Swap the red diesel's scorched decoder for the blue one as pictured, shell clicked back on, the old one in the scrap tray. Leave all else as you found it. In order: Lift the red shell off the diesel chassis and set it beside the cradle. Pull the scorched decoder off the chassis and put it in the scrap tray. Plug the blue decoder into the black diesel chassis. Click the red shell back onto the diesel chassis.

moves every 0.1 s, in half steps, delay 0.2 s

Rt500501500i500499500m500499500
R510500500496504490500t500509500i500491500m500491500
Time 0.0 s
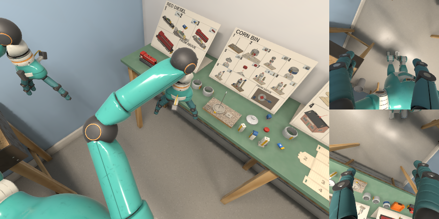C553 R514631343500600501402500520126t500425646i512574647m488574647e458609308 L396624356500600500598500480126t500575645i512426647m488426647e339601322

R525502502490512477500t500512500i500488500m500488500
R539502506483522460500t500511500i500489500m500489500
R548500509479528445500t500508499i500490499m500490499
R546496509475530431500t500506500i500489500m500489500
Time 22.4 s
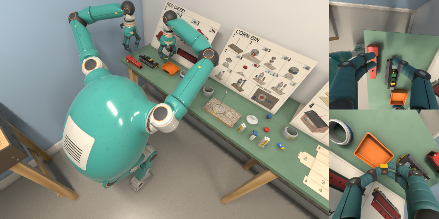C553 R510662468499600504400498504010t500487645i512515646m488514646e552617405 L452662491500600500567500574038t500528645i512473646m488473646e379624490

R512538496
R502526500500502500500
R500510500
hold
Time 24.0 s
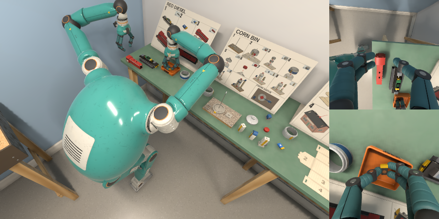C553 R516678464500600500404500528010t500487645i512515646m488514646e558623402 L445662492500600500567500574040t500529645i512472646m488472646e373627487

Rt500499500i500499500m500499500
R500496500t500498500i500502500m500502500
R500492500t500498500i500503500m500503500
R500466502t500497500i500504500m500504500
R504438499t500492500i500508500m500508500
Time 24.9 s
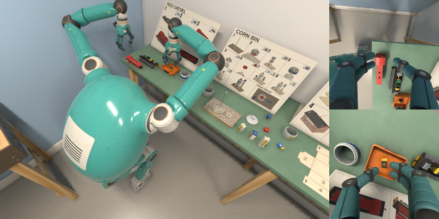C553 R518664462500600500404500527029t500477646i512523646m488523647e558616398 L444662492500600500567500574040t500529645i512472646m488472646e373627487

R598490428499488496500m500501500
R597492426499486496500e552504409
R595490426499488496500
R595490426499488496500
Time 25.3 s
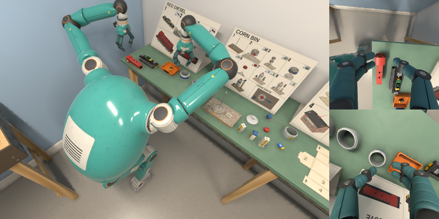C553 R537659448502600501402502518033t500474646i512525646m488525647e571617380 L445662492500600500567500574040t500529645i512472646m488472646e373627487

R596492428499488496500
R596492428499488496500
R597490426499488496500
R595490426499488496500
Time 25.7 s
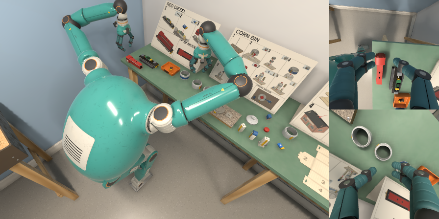C553 R556657434504600502401504510034t500474646i512525647m488525647e577619365 L445662492500600500567500574040t500529645i512472646m488472646e373627487

R595492426499488496500e505512420
R595494424499486496500e500508423
R591496421497486496500
R588498417497488496500
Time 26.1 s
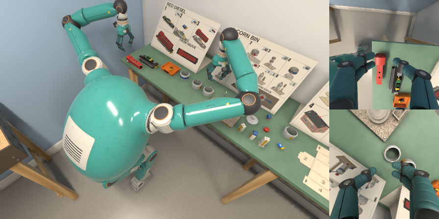C553 R579655415506600502400506500034t500474646i512525647m488525647e580623342 L445662492500600500567500574040t500529645i512472646m488472646e373627487

R583500412498488498500
R580502408498486498500
R576504405496486499500
R572508403496486499500
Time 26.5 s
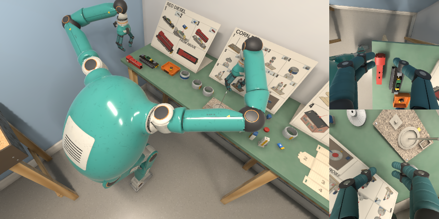C553 R598655397506600502401506489034t500474646i512525647m488525647e579627327 L445662492500600500567500574040t500529645i512472646m488472646e373627487

R569510402496486499500
R569508400496486499500
R569508400496486499500
R565510402496488499500
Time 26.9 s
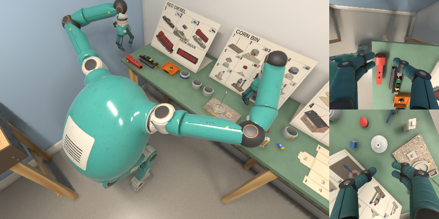C553 R614657375506600501402506479034t500474646i512525647m488525647e575630316 L445662492500600500567500574040t500529645i512472646m488472646e373627487

R562514407496490501500
R556516410496494503500
R549518415499496504500
R542518420501498506500
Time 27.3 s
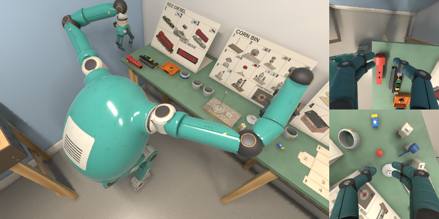C553 R628660354505600500405505470034t500474646i512525647m488525647e573631310 L445662492500600500567500574040t500529645i512472646m488472646e373627487

R534516434499500506500
R525514451499500504500
R514508475
hold
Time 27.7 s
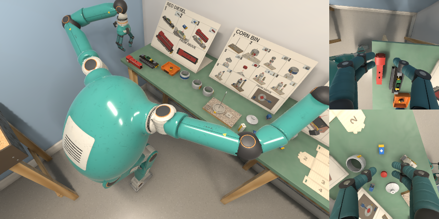C553 R636663340500600500405501470034t500474646i512525647m488525647e573631310 L445662492500600500567500574040t500529645i512472646m488472646e373627487

R500500500
hold
R502502498500498500500
R508516487500488500500t500505499i500497499m500496499
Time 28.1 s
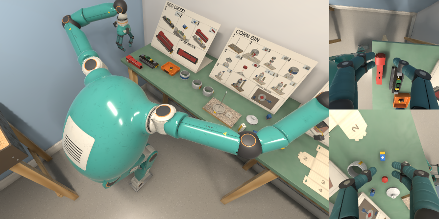C553 R638664336500600500405500469034t500474646i512525647m488525647e573631310 L445662492500600500567500574040t500529645i512472646m488472646e373627487

R515530477500480500500t500502500i500498500m500498500
R511538482500486500500t500506498i500496499m500495499
R503536495t500499500i500500501m500500501
R500524500m500501500
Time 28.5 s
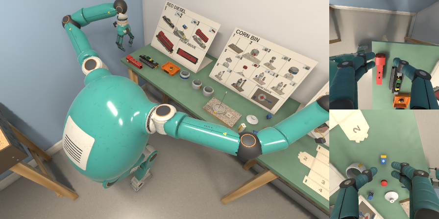C553 R640668333500600500408500461029t500477645i512523646m488523646e572632309 L445662492500600500567500574040t500529645i512472646m488472646e373627487

hold
hold
hold
R500516500t500504500i500494499m500496500
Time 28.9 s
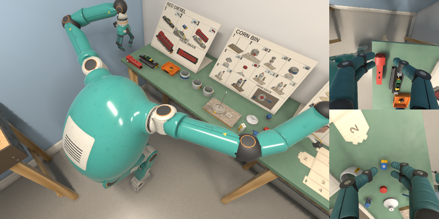C553 R640672333500600500408500460030t500476645i512524647m488523646e572632308 L445662492500600500567500574040t500529645i512472646m488472646e373627487

R500530500
R500532500m500496500
R500526500t500504500i500495500m500496500
R500516500t500504500m500496500
R500508500i500496500m500496500
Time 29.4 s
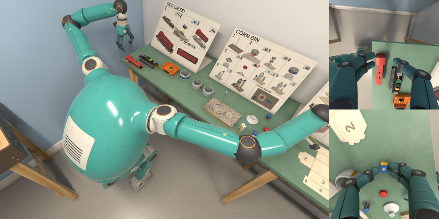C553 R640677333500600500408500460022t500480645i512519646m488520646e571632307 L445662492500600500567500574040t500529645i512472646m488472646e373627487

Rt500504500i500496500m500496500
Rt500504500i500496500m500496500
Rt500499500i500499500m500496500
Rt500499500m500501500
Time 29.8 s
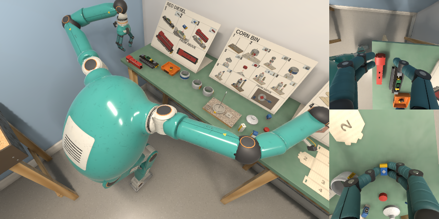C553 R640679333500600500408500460014t500483645i512515646m488516646e571633306 L445662492500600500567500574040t500529645i512472646m488472646e373627487

R500500500t500506497i500495498m500496498
R500494502t500514495i500490497m500492497
R502478502t500518493i500487495m500488495
R502460502m500488495
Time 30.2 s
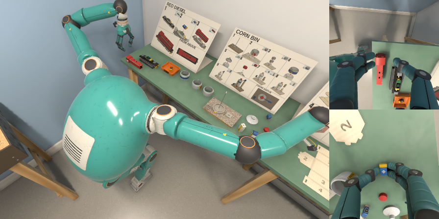C553 R640679333500600500408500460012t500484645i512513646m488514646e571632307 L445662492500600500567500574040t500529645i512472646m488472646e373627487

R503448504i500487494m500487495
R505442503
R505446503
R503456504i500487495
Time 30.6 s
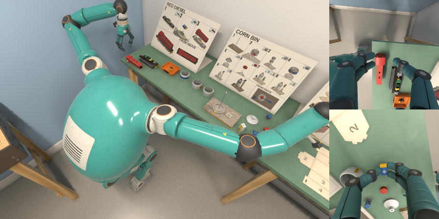C553 R640672333500600500408500460010t500486645i512513647m488514646e572632309 L445662492500600500567500574040t500529645i512472646m488472646e373627487

R500474502
hold
hold
hold
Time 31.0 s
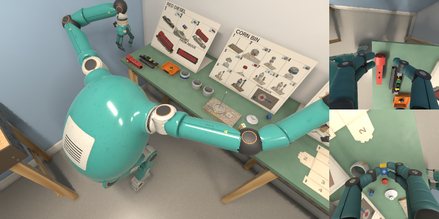C553 R641662334500600500408500460010t500486645i512513646m488513646e574631313 L445662492500600500567500574040t500529645i512472646m488472646e373627487

R487494530499500496500
R472488563499500494500
R457482586499500494500
R449482599501498494500
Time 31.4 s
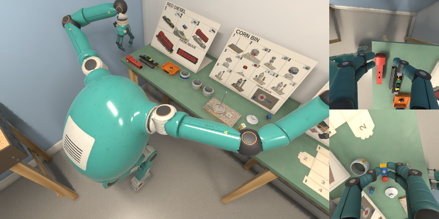C553 R639661339502600500408502460010t500486645i512513646m488513646e574631313 L445662492500600500567500574040t500529645i512472646m488472646e373627487

R440484605501496494500
R433488602501494496500
R429490602502492500500
R427492601502490502500
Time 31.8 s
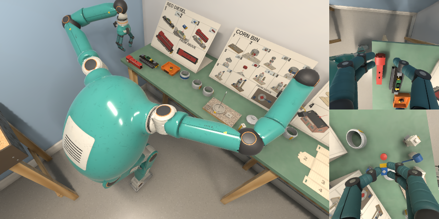C553 R627658360507600499409506458010t500486645i512513646m488513646e574631313 L445662492500600500567500574040t500529645i512472646m488472646e373627487

R427492601502490502500e514492538
R427492599504490501500e515488546
R425492599504490501500e516492552
R422496596502490502500e515490558
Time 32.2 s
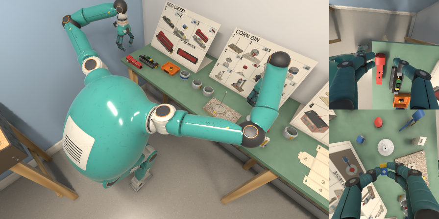C553 R611656382508600500413507452010t500486645i512513646m488513646e577630320 L445662492500600500567500574040t500529645i512472646m488472646e373626487

R420496592502492502500
R415496589502492502500
R410500583500492502500
R405502580500492502500
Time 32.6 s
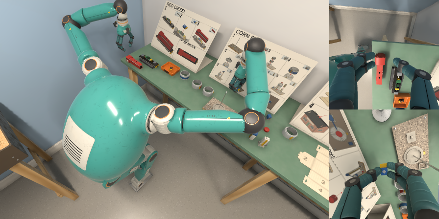C553 R591655405507600502416507446010t500486645i512513646m488513646e581627336 L445662492500600500567500574040t500529645i512472646m488472646e373627487

R403502574501494504500
R400504571501494504500e495484572
R398506569501494504500e487474573
R398506569500494502500e480468576
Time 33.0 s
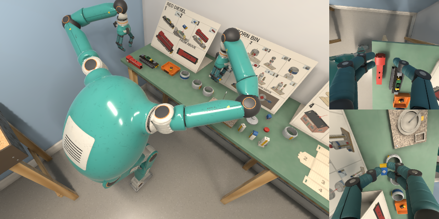C553 R573655419506600502419506442010t500486645i512513646m488513646e581626348 L445662492500600500567500574040t500529645i512472646m488472646e373627487

R398504569500494502500
R398504569501494504500
R398506569501494504500
R400506569501494504500
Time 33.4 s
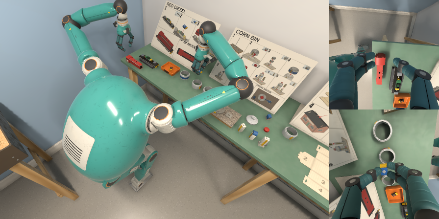C553 R547656436504600502422505438010t500486645i512513646m488513646e576620371 L445662492500600500567500574040t500529645i512472646m488472646e373627487

R398506569498494502500
R398506569498494502500e441486586
R397506567501494504500
R399504567501494504500
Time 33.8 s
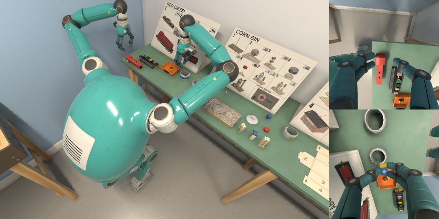C553 R528657450503600501424503435010t500486645i512513646m488513646e568618387 L445662492500600500567500574040t500529645i512472646m488472646e373627487

R398504569500492502500
R398506569500494502500
R398506569500494502500
R401508566500494502500
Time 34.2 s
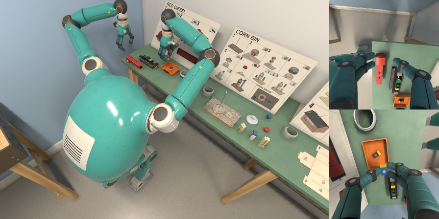C553 R505658465501600500427501431010t500486645i512513646m488513646e551617405 L445662492500600500567500574040t500529645i512472646m488472646e373627487

R409514561502494502500
R423522553502496502500
R454534532
R483540511
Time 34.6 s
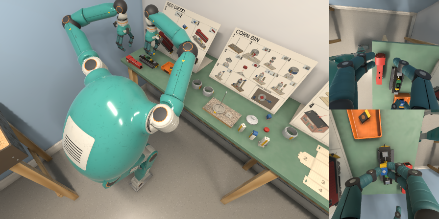C553 R483662480500600500430500428010t500486645i512513646m488513646e525619420 L445662492500600500567500574040t500529645i512472646m488472646e373627487

R500528502
hold
hold
hold
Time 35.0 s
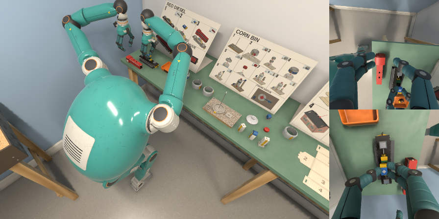C553 R481667481500600501430500428010t500486645i512513646m488513646e524622422 L445662492500600500567500574040t500529645i512472646m488472646e373627487

R498502498498498500500t500522489i500480491m500483493
R495504497t500525486i500478489m500480491
R496504499498498500500t500526486i500477489m500479491
hold
R500506500
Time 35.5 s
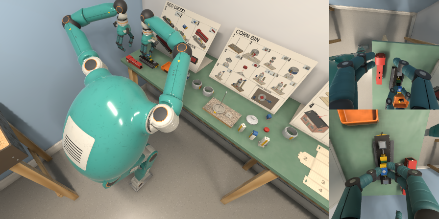C553 R480668481500600500431500428009t500486645i512513646m488513646e524622422 L445662492500600500567500574040t500529645i512472646m488472646e373627487

R500510498
R502512500
R502514500
R500516500
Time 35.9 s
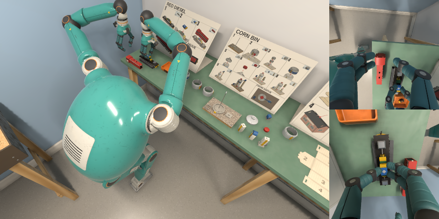C553 R480669481500600499431499427009t500487645i512513646m488513646e524623422 L445662492500600500567500574040t500529645i512472646m488472646e373627487

R500516500
R500516500
hold
R500508500
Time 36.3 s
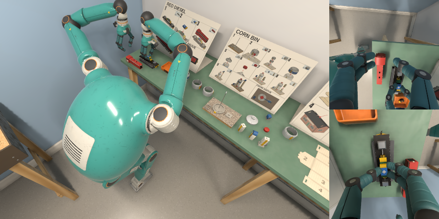C553 R480670481499600500431500427009t500487644i512513646m488513646e525623422 L445662492500600500567500574040t500529645i512472646m488472646e373627487

R500500500
R498494500
R500490500
R500490500
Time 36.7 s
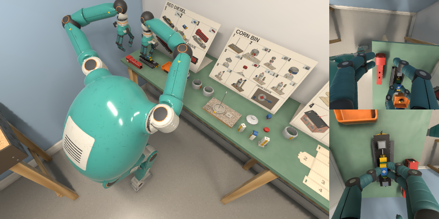C553 R480670481499600500431499427009t500487644i512513646m488513646e524623422 L445662492500600500567500574040t500529645i512472646m488472646e373627487

hold
hold
hold
R500504500t500513494i500488495m500489496
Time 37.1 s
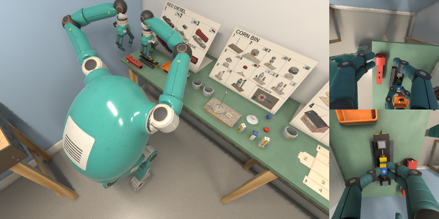C553 R480669481500600499431499427009t500487644i512513646m488513646e524623422 L445662492500600500567500574040t500529645i512472646m488472646e373627487

R500508500t500500499i500499500m500499500
Rt500499500i500501500m500501500
R500496500t500498500i500503500m500503500
R502476498t500498500i500504500m500504500
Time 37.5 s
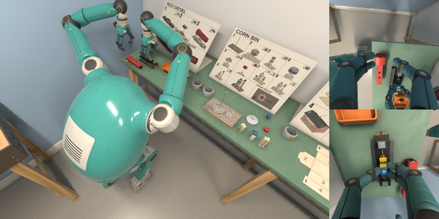C553 R480670481500600499431499427012t500484645i512514647m488514647e524623422 L445662492500600500567500574040t500529645i512472646m488472646e373627487

R509456492t500492500i500509500m500509500
R532462473500498500500t500491500i500509500m500509500
R553478451 L503500495
R567490441500498500500i500504500m500504500 L519502477
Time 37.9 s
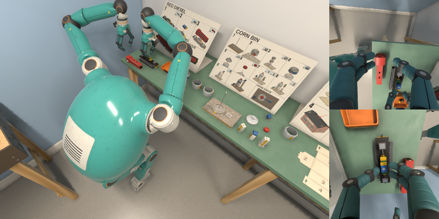C553 R481664479500600499432499427023t500480645i512519647m488519647e524621421 L444662492500600500567500574040t500529645i512472646m488472646e373627487

R569494440500498500500t500498501 L535506456500502500500
R567496441500498500500 L549508439500504500500
R562496445500498500500 L552512435
R548498458e548494460 L535522454500502500500
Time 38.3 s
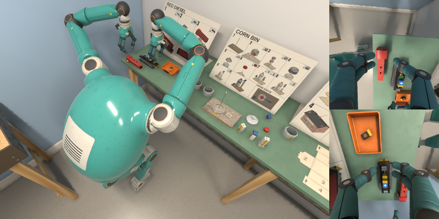C553 R498661465500600500433500426034t500474646i512525647m488525647e546618410 L451663484500600500568500573040t500529645i512472646m488472646e379624490

R532500471498498498500 L515532479
R514498486 L501522496
L500508500
R502500500
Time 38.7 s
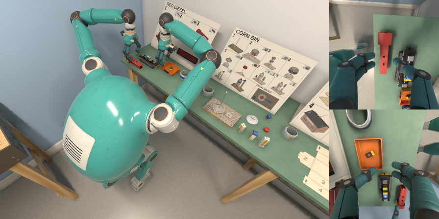C553 R505661459500600500434500425034t500473646i512525647m488525647e553618404 L456668477499600500569500573040t500529645i512472646m488472646e384623492

hold
L500502500t500496500i500504500m500503500
L500520500t500495500m500504500
L502536498t500495500i500504500m500504500
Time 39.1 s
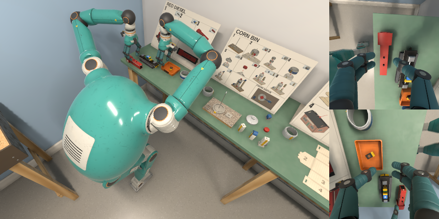C553 R505661458500600500434500425034t500473646i512525647m488525647e554618404 L456668477500600500569500573039t500529645i512473646m488473646e384624492

L502538498t500495500i500504500m500504500
L500530500t500495500i500504500m500504500
L500520500t500495500i500504500m500504500
L500512500t500495500i500504500m500504500
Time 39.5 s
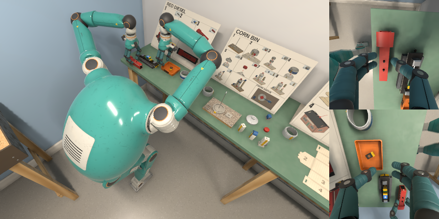C553 R505661458500600500434500425034t500473646i512525647m488525647e554618404 L457675477500600500569500573029t500523645i512477646m488477646e384625492

L500506500t500495500i500504500m500504500
Lt500495500i500504500m500504500
Lt500499500i500499500m500499500
Lt500490496i500507498m500507498
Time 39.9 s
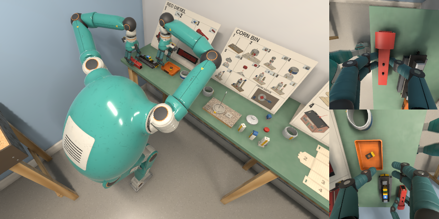C553 R505661458500600500434500425034t500473646i512525647m488525647e554618404 L457677477500600500569500572019t500518646i512481647m488481646e383626493

L500498500t500479490i500516494m500516494
L500492500t500472484i500523490m500523490
L500468500t500474485e497484494
L502446500t500474486i500523491e505480495
L516436499500498500500i500523490e523480502
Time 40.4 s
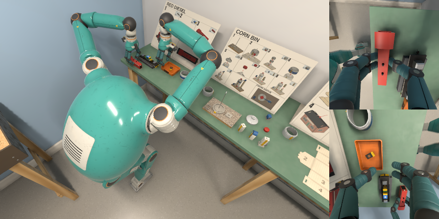C553 R505661458500600500434500425034t500473646i512525647m488525647e554618404 L457676477500600500569500573016t500515645i512482646m488482646e383626493

L536440496m500523490e542474507
L562460494500498500500
L576486492
L564504494500498500500
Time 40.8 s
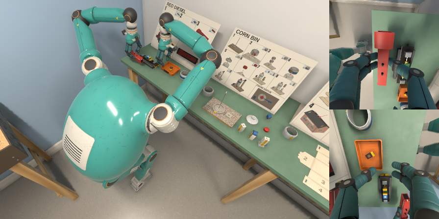C553 R505661458500600500434500425034t500473646i512525647m488525647e553618404 L460664477500600500568500573016t500515644i512482646m488482646e388621493

L540508496
L518506499
hold
hold
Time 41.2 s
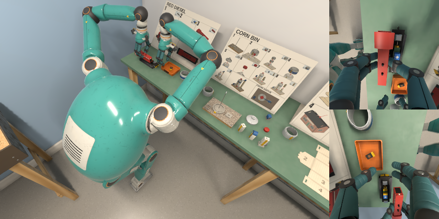C553 R506661458500600500434500425034t500473646i512525647m488525647e554618404 L473663475500600500567500574016t500515644i512482646m488482646e402618495

L500500500
L502500502
L512502514498498502500
L523502527497498505500
L527504528497498505500
